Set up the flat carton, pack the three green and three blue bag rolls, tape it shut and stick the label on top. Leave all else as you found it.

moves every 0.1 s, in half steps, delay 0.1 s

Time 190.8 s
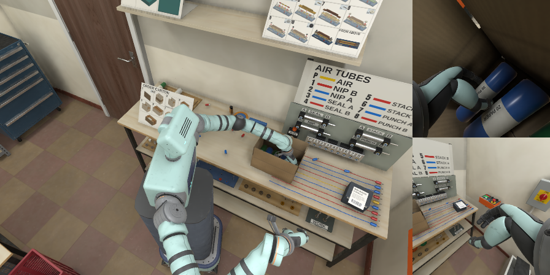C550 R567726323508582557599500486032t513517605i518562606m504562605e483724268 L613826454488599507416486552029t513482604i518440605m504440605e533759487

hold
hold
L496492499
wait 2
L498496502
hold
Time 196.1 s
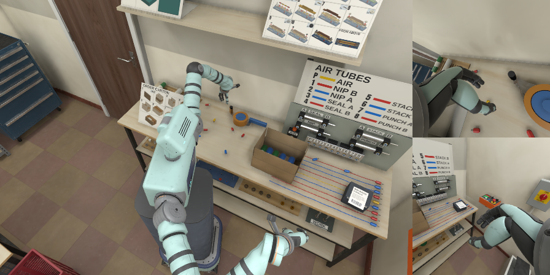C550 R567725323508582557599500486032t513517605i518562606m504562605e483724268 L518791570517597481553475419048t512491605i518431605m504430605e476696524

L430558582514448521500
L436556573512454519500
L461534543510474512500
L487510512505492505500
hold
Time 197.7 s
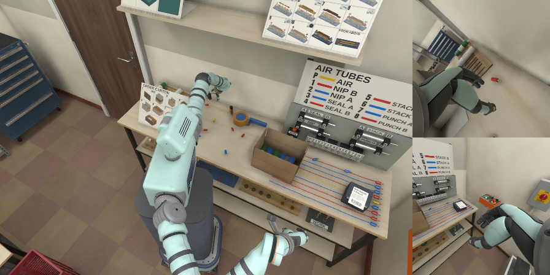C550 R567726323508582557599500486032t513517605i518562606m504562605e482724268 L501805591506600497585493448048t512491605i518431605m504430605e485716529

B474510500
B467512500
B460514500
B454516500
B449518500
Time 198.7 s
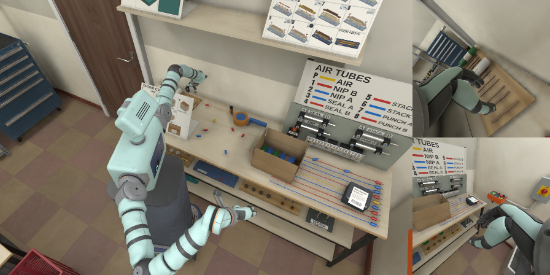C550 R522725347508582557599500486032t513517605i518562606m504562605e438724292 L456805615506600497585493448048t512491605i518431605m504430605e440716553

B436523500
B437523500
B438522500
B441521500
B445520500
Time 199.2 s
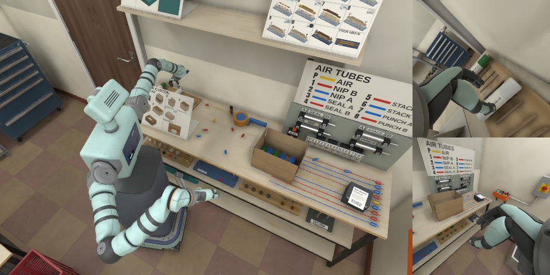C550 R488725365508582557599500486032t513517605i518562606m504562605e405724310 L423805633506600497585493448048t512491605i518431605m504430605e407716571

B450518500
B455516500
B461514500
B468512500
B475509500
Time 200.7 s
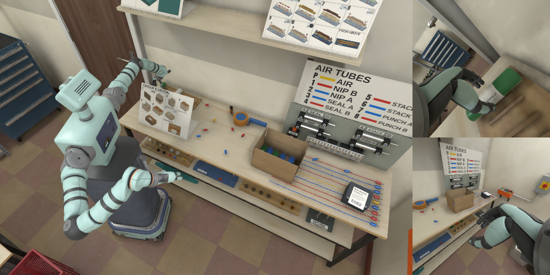C550 R455725383508582557599500486032t513517605i518562606m504562605e371724327 L388820651506600496585493448048t512491605i518431605m504430605e376727589

L498518498
hold
hold
hold
hold
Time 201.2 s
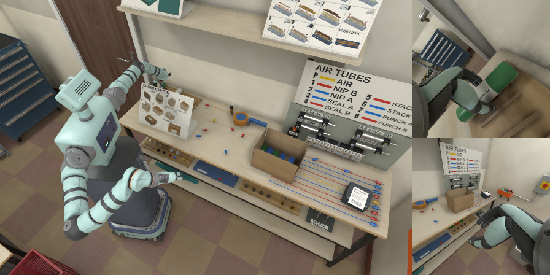C550 R455725383508582557599500486032t513517605i518562606m504562605e371724327 L388825651506600497585493448048t512491605i518431605m504430605e377733589

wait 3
L498496498
hold
hold
Lt500495500i500506500m500505500
Lt500489500i500511500m500511500
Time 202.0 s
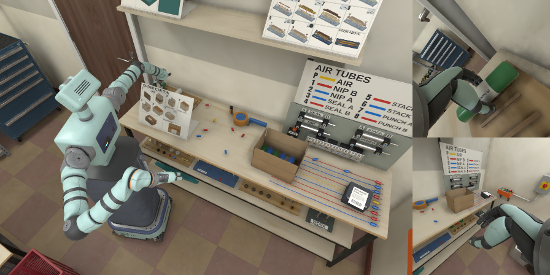C550 R455725383508582557599500486032t513517605i518562606m504562605e371724327 L388825651506600497585493448048t512491605i518431605m504430605e377732589

Lt500489500i500511500m500511500
Lt501490499i500506499m500502500
Lt502476493i500514496m500505498
Lt504462484i499524492m500510496
L498488500t504461482i499526490m500513495
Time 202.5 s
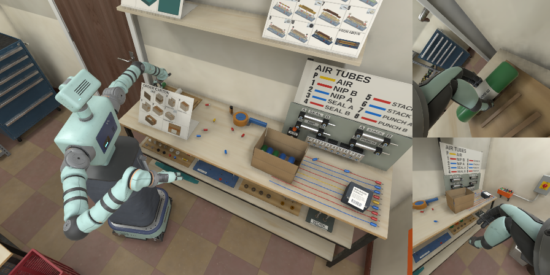C550 R455725383508582557599500486032t513517605i518562606m504562605e371724327 L388825651506600497585493448033t513482604i518438605m504437605e377732589

L496474499t505461481i499530488m500517494
L494458499t505464482i500531488m500518494
L494440499t505465484i500530489
L496428499500502502500t504467485i500526491m501514495
L498420500t503471489i501521493m501510497
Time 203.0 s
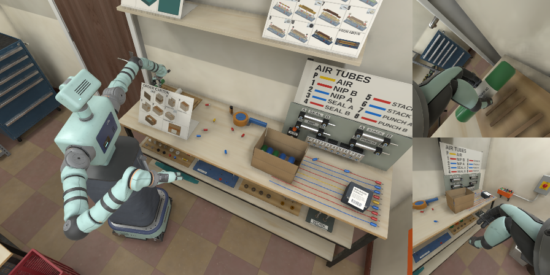C550 R455725383508582557599500486032t513517605i518562606m504562605e371724327 L387817651506600497585493448027t513479604i516440605m503440604e375725589

L498434498t501476492i501517495m501507498
L498466498t500481495i499514497m500506499
Lt500484496i499511498m500505499
Lt500486497i499510498
Lt501488497i499508498m500505499
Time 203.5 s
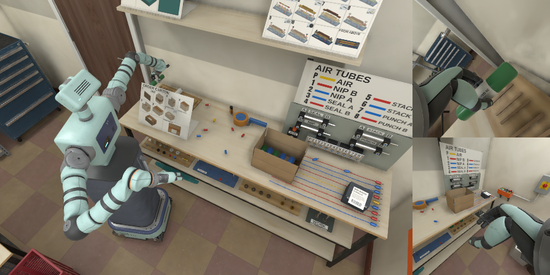C550 R455725383508582557599500486032t513517605i518562606m504562605e371724327 L387805651505600497584494447029t512481604i518440605m504439605e373715589

B502499500
Lt502481495i500512497m500506498 B507497500
Lt503475492i499517495m500509497 B515495500
Lt503471490i499519494m500510496 B523491500
Li499520494 B531488500
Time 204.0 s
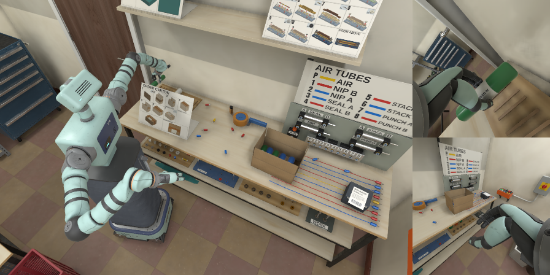C550 R458725381508582557599500486032t513517605i518562606m504562605e374724326 L391805649506600496584493447029t512481604i518440605m504439605e376715587

Lt503470489i500521493m500511496 B538486500
Lm500511497 B544483500
Lt503471490i500520494 B550481500
Lt503473490i499518494m500510497 B555480500
Lt503475492i499517495 B558478499
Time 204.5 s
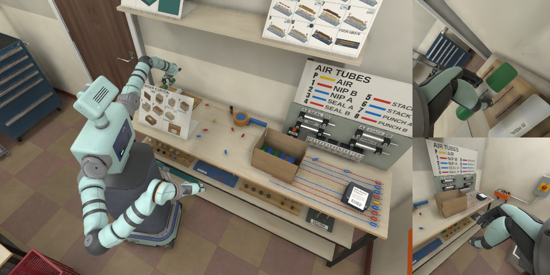C550 R482725368508582557599500486032t513517605i518562606m504562605e395724314 L414805636505600496585494447028t512481604i518441605m503440605e397715576

Lt503478494i499514496m500508498 B561477499
Lt503481495i499513497m500507498 B563476500
Lt502482495i499512497 B563476500
Lt502484496i499511497m500506498 B563476500
B563476500
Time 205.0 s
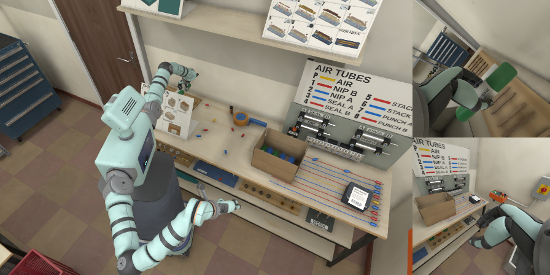C550 R515726350508582557599500486032t513517605i518562606m504562605e427724296 L447805618505600496584494447029t513482604i517440605m503440605e429715558

Lt502480495i500513497m501507498 B560477500
Lt502477494i500515496m501508498 B557479500
Lt502475492i500516495 B552481500
Lm500509497 B547482499
B541484499
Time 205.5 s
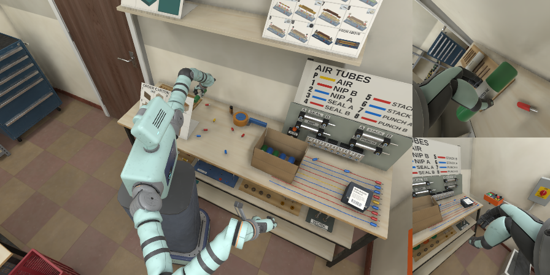C550 R542726334508582557599500486032t513517605i518562606m504562605e457724279 L475805603505600497584494447029t513482604i518440605m504440605e460715541

Lt502476493 B535487500
B528490500
B520492500
Lt502478493i499514496m500508497 B512495500
Lt502479494m500507498
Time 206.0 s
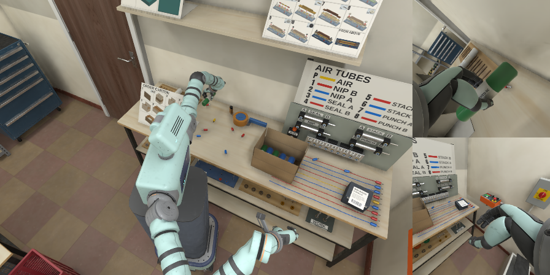C550 R560726324508582557599500486032t513517605i518562606m504562605e474724270 L492805593505600497584494447028t513481604i518441605m504440605e477715532

Li499513497
hold
hold
hold
Lt501480495
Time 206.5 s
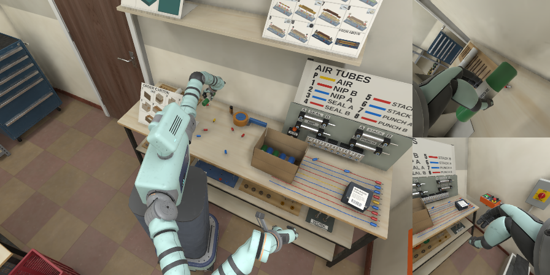C550 R559725325508582557599500486032t513517605i518562606m504562605e475724269 L492805593505600496584493447029t513481604i517440605m503440605e478715531

hold
hold
Lt501481495i500513497
Li500512497
L505488497496506499500
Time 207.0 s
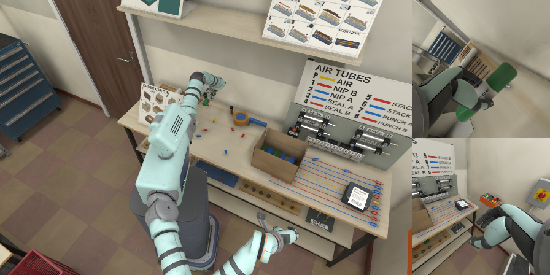C550 R559725325508582557599500486032t513517605i518562606m504562605e475724269 L492805593505600496584494447029t512482605i517440605m503440605e478715531

L527458487480530500500m500507498
L550428476465552501500
L563422464461562500500
L569428453462566498500
L575438442462566496500
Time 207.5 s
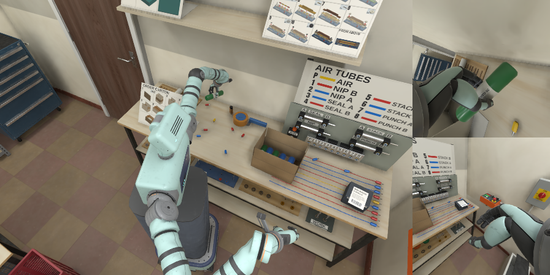C550 R559725325508582557599500486032t513517605i518562606m504562605e475724269 L504791586498596471557477421029t512482605i517440605m503440605e476708530

L579446433464566497500
L584456421468568496500
L586464411471568492500
L585468405473568490500
L581474402477566491500
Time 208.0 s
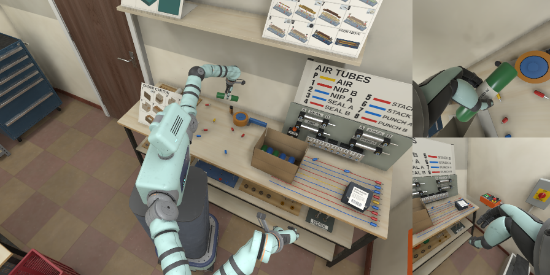C550 R560725325508582557599500486032t513517605i518562606m504562605e475724269 L526779565474584452500450413029t512482605i517440605m503440605e477705528

L580478400480564490500
L580480398480564488500
L579484396482564486500
L577488393486560487500
L576490391489558485500
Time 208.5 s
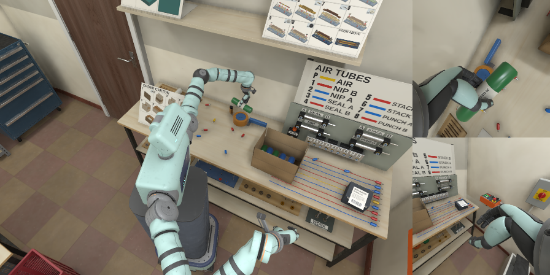C550 R559725325508582557599500486032t513517605i518562606m504562605e475724269 L548775538454580461447440440029t512482605i517440605m503440605e483708528

L573490393489558483500
L571490392491558484500
L569492392493556482500e557532481
L570494390496556481500e560532476
L568494389496554479500e563534470
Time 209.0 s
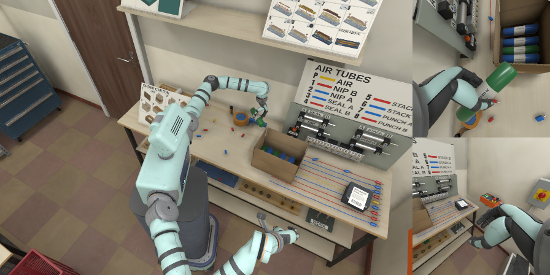C550 R559725325508582557599500486032t513517605i518562606m504562605e475724269 L569773509450585483416447484029t512482605i517440605m503440605e496717525

L565494391498552479500
L565494391498552479500
L563494391500550480500
L561496390502548478500
L561496390503548476500
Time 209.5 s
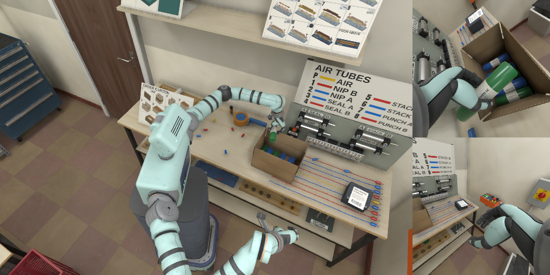C550 R560725324508582557599500486032t513517605i518562606m504562605e475724269 L588773479463593505412464529029t512482605i517440605m503440605e515727514

L553504401502544478500
L529532441501524486500
L508560483499506494500
L498572502
L495574505
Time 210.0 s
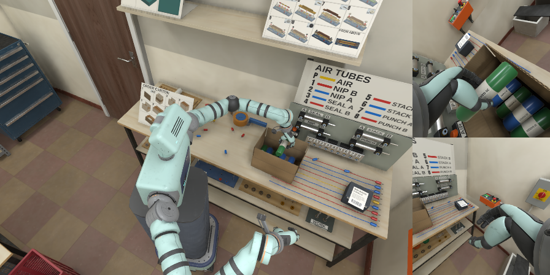C550 R559726324508582557599500486032t513517605i518562606m504562605e475724269 L599782462478596514418474551029t512482605i517440605m503440605e525735502

L497572504
L498564500
L498536498
hold
L496496501
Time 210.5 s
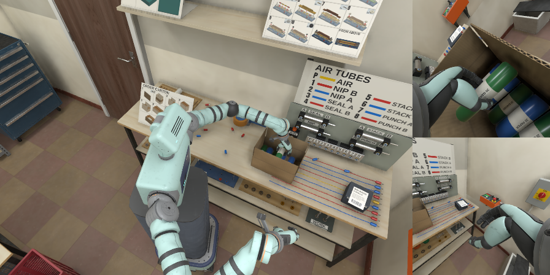C550 R560726324508582557599500486032t513517605i518562606m504562605e475724269 L599798462478597514418474551029t512482605i517440605m503440605e524744501

hold
L496504501498500498500t500480494i500513496m501508497
L493536505497500493500
L488564508494500491500
L489566506494500491500t502478493i500514496
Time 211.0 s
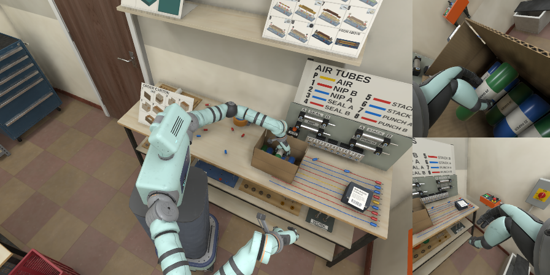C550 R559725324508582557599500486032t513517605i518562606m504562605e475724269 L598802463480597513417476551029t511482604i517441605m504440605e522747502

L491556504495500493500t503474492i500515496m500509497
L493542503t504473491i499516495m500510496
L496528501t504473491i499517495
L498512500500500498500
Lt504474492m500510497
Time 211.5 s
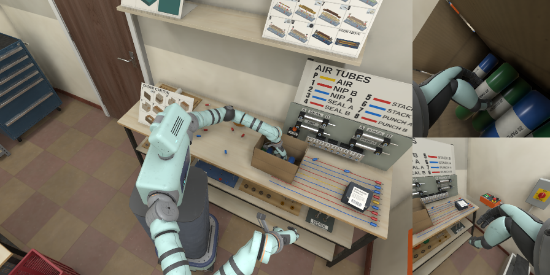C550 R559725324508582557599500486032t513517605i518562606m504562605e475724269 L597818464485598509416482552028t511481604i518441605m504440605e519755502

hold
Lt503475492i499516495
Lt503476493i499515496m500509497
Rt500501500i500498500 Lt503478494i499513497m500508498
R516496501504498499500t500507500i500493500m500494500 Lt501489498i500506499m500504499
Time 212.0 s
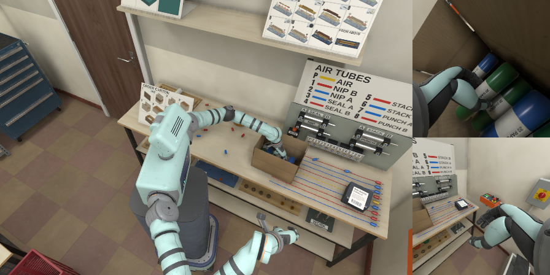C550 R559725324508582557599500486032t513517605i518562606m504562605e475724269 L597818464485598509416483552028t512481604i518441605m504440605e519755502

R543496501511494494500t500512500i500487500m500489500 L498494500t499500500i501500500m500501500
R559498502514492493500t500512500m500488500 L498492500t500501500i500499500m500499500
R565502503514492493500t500504500m500495500 L498492500t500501500i500499500m500498500
R562508507514492493500t500504500m500495500 L498474502t500501500i500498500m500498500
R557518510515492495500t501509497i499493497m500497499 L498448502t500502500i500498500m500497500
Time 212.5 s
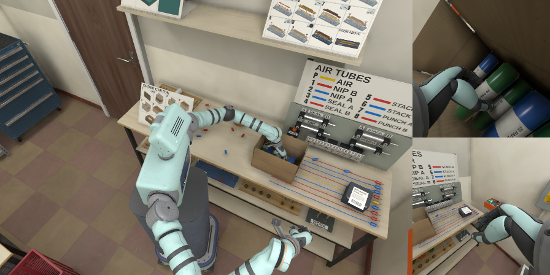C550 R574726325507575566600497492010t513528605i518549606m504551605e485729274 L597817463485598509416483552035t511485605i518438606m504437605e519755502

R554526515515494497500t500502500i500499500m500497500 L496416499t501508499i500491499m500491499
R552530517513494499500t501506498i500496498m500498499 L498386500t501515499i500485499m500486499
R547536520513494499500t501511496i500493497m500496498 L498372498t501517500i500482500m500483500
R544540525512494500500t500498500i500502500m500500501 L497370495498502502500t501517500i500482500m499482501
R539544528512494502500t499496502m500501501 L496384469494514499500t501516497i500484497m499482498
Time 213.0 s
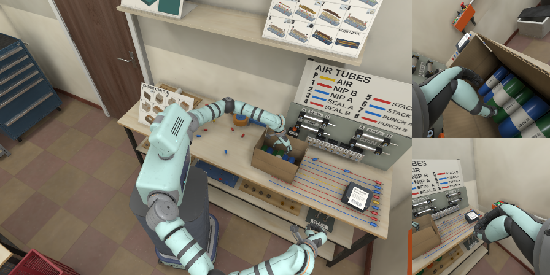C550 R587733329503566575600496499000t513535603i518544604m504547604e497738284 L597793463486599509416483552061t512497604i518424605m504424605e519743507

R532546531510494502500 L496402432487530495500t500516494i500484493m499482494
R528548534510492502500t500497501i500502501 L495420405483542494500t500516492i500484490m500485492
R527548536509492504500 L494434391481548492500t499515490i500483489m500486491
R519534526505496503500 L494440389477548491500t499511492m500490493
L492440388477548491500
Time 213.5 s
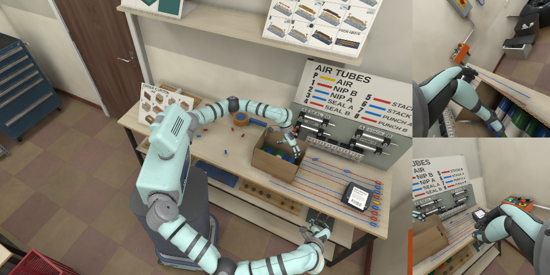C550 R598748339494557582600500507005t513531604i518548605m504548605e506745295 L596766440493600499438497579081t512524596i518397596m503397597e526736501

L492440388478548489500t499503498
L492438388478548489500t501501499
L494440389480550490500
L494442389479548492500
L494458419483534492500
